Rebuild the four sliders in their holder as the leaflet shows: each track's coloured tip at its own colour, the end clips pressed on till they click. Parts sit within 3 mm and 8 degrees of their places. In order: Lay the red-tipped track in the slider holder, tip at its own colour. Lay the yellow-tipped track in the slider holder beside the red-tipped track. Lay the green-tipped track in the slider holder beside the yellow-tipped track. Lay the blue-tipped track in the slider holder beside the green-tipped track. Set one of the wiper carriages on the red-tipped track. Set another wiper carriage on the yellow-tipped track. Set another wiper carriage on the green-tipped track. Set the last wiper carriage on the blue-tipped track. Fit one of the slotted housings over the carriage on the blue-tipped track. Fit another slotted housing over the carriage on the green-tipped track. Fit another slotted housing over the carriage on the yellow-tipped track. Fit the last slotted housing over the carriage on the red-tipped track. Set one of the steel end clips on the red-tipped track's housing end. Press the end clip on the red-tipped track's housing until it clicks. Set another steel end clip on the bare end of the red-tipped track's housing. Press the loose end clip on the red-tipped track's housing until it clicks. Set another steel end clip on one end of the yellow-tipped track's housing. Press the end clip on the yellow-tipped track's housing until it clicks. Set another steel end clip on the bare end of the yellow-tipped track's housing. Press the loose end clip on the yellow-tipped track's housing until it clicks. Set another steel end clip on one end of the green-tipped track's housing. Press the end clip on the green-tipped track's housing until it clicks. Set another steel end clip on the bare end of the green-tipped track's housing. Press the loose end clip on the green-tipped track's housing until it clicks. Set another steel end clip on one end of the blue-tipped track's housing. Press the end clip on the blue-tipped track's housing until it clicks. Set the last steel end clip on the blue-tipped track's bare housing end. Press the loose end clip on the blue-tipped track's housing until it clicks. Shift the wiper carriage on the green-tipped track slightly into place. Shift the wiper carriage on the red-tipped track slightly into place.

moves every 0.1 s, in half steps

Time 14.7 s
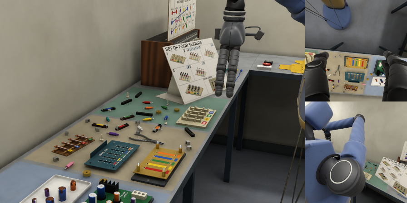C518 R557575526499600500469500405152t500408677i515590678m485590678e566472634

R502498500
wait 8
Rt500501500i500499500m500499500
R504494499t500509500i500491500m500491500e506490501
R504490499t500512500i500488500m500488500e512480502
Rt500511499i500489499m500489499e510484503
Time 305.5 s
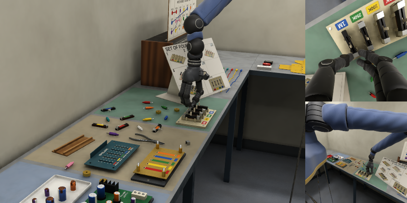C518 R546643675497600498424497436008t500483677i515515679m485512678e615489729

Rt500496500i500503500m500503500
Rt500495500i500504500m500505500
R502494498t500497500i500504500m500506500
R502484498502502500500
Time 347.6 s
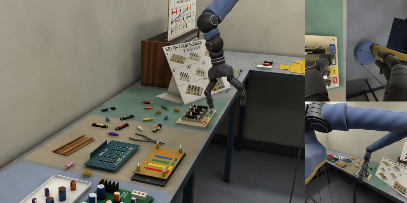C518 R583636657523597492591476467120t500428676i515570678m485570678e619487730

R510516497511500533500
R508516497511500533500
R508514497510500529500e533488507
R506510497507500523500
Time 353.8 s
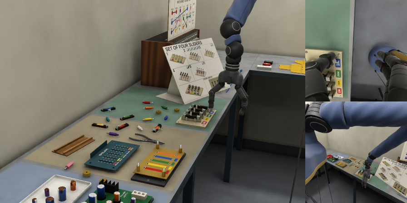C518 R586645669495600502594505465120t500428677i515570678m485570678e632480732

R503492508
R503486506
R502478502
R499474492
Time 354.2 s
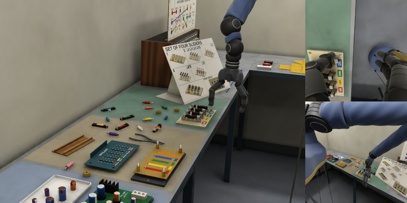C518 R586641670495600502594505465120t500428677i515570678m485570678e635478733

R495474479
R489476463
R486480458
R489488469
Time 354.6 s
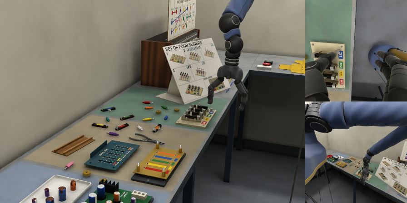C518 R584637663495600502594505465120t500428677i515570678m485570678e633479732

hold
hold
hold
hold
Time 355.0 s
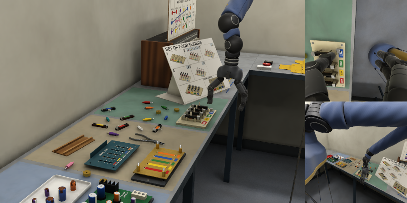C518 R583637663495600502594505465120t500428677i515570678m485570678e632480732

hold
hold
hold
R499498496
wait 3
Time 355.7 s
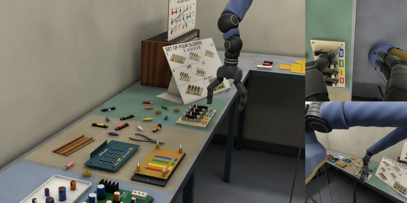C518 R583637662495600502594505465120t500428677i515570678m485570678e631480732

R494496503500512500500t500509500i500490501m500493500
R485496508498526500500t500512500i500487501m500489500
R481498511498534498500t500511500i500487500m500489500
R483498509498536498500t500506500i500489500m500489500
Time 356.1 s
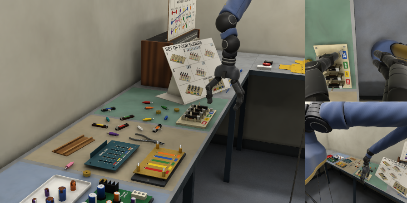C518 R580637664496600501587504451099t500438677i515559678m485561678e631480732

R483498509498536498500t500504500i500489500m500489500e502506502
R485498508500536498500t500504500i500488500m500489500
R487498506500536498500t500507500i500488500m500488500
R489500506500534498500t500509500i500488500m500488500
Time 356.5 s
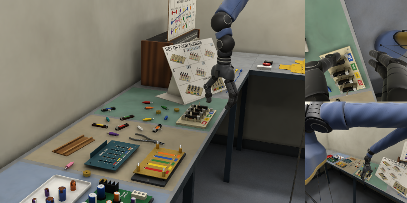C518 R576637666498600501571502430080t500444677i515545678m485547678e630482732

R487502508500534498500t500509500i500488500m500488500
R485504508500536498500t500511500i500488500m500488500
R485504508500536498500t500512500i500488500m500487500
R485504508500534498500t500512500i500487500m500487500
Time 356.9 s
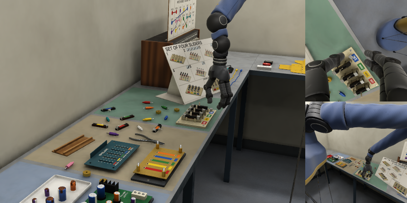C518 R573639668499600501551501414052t500457677i515531678m485533678e628483732

R485504508500532500500t500512500i500489500m500487500
R485504506500528500500t500513500i500494500m500494500
R490500503500518500500t500513500i500496500m500495500
R498498500t500504499i500496499m500495499
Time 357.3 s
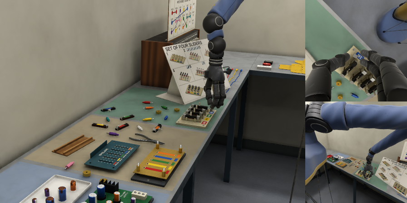C518 R570640670500600500533500406026t500473677i515521678m485522679e626484731

Rt500513495i500488496m500486496
Rt500503499i500498499m500498499
Rt500511497i500494498m500494498
Rt500498503i500506502m500506502
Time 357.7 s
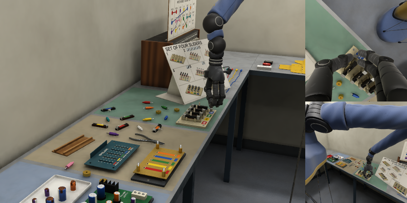C518 R570640670500600500532500405011t500481674i515514676m485514676e626484731

Rt500498502
hold
hold
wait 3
R504496499
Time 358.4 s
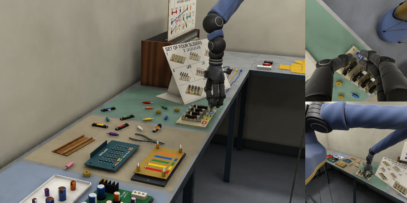C518 R570640670500600500533500405017t500479676i515519678m485519678e626484731

hold
hold
R502498498
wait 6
R502500500
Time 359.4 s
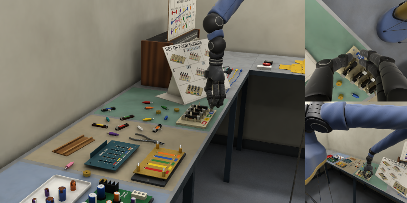C518 R570640670500600500533500405017t500479676i515519678m485519678e626483732

R504504499
R506506499
R506508499
R504508499
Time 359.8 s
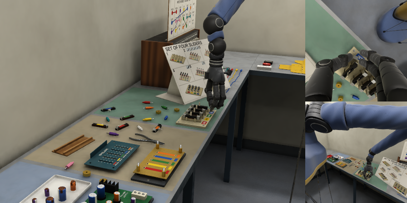C518 R571642670500600500533500405017t500479676i515519678m485519678e626484731

R502508500
R500508500
R502508498
R502506498
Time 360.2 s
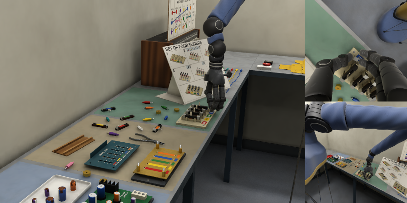C518 R570644670500600500533500405017t500479676i515519678m485519678e624485731

hold
hold
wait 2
R502498498
R502500498
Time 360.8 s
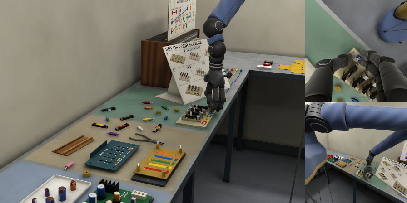C518 R570645670500600500533500405017t500479676i515519678m485519678e624485731

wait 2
Rt500504500i500496500m500496500
Ri500495500m500495500
Rt500504500i500495500
Ri500499499m500498499
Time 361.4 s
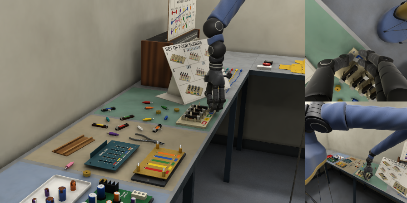C518 R570645670500600500533500405010t500483676i515515678m485516678e624485731

Rt500504499i500498499m500497499
Rt500507497i500496498m500494498
hold
Rt500506498i500496499m500493498
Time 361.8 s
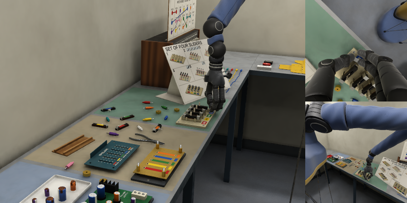C518 R570645670500600500533500405006t500485676i515512676m485515678e624485731

hold
hold
Rm500492497
R502496500i500499500
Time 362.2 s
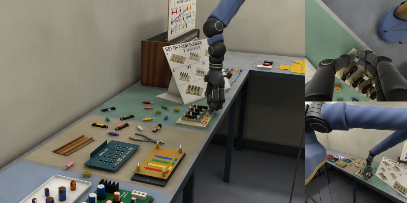C518 R570645670500600500533500405004t500486676i515509676m485515678e624485731

R502484500
R502472498
R502462498504504497500
R499462496510510497500
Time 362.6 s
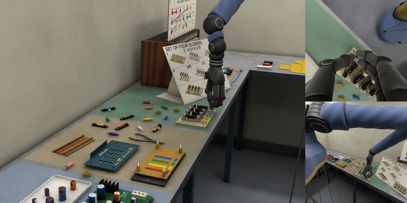C518 R570640670500600501532501405004t500486676i515509676m485515678e626484731

R491470491514514496500
R482484488516514496500
R478492487518514495500
R478496487518516495500
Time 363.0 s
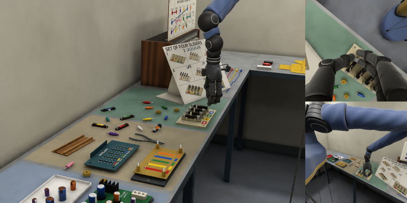C518 R567636669503599511522510403004t500486676i515509676m485515678e618488730

R480500487514514496500
R482502488512510496500
R491500493
hold
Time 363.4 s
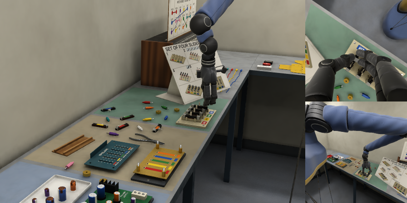C518 R563637667507598518515517403004t500486676i515509676m485515678e608494727

hold
hold
R502498498
hold
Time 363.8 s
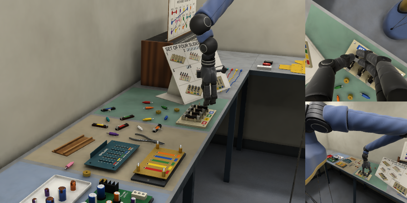C518 R563637667507598518515517403004t500486676i515509676m485515678e608494727

hold
hold
R503498495
R503502493502498500500e489502496
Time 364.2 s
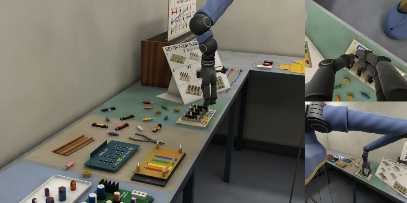C518 R563637667507598518515517403004t500486676i515509676m485515678e608494727

R503504493504498499500e483502494
R501504496
R504504499
hold
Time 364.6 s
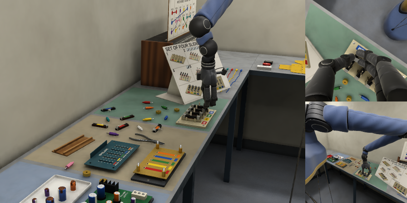C518 R563639667507598520516519403004t500486676i515509676m485515678e605495726

R502498502498500502500
R502498502
R502498502496500503500
R502496500
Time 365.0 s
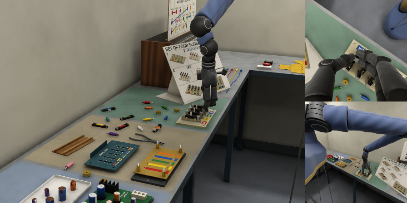C518 R563639667506598518516517403004t500486676i515509676m485515678e607494726

hold
hold
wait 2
R504498497
hold
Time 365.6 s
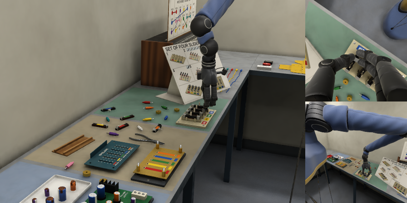C518 R564639667506598518516517403004t500486676i515509676m485515678e608493727

R502498500498500500500
R502498502492500503500
R505500503485500506500
R507500505479500507500
